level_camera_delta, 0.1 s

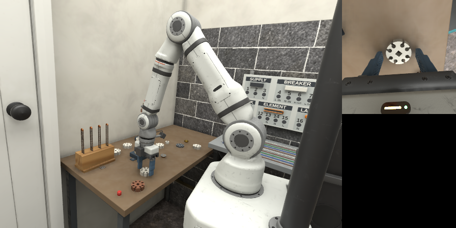R -77 428 725, 1 100 -1, 73 -2 -68, 68. Base. Camera 450, 2 23 97, 100 -9 0

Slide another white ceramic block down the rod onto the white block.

R500505500500500500500 B500500500
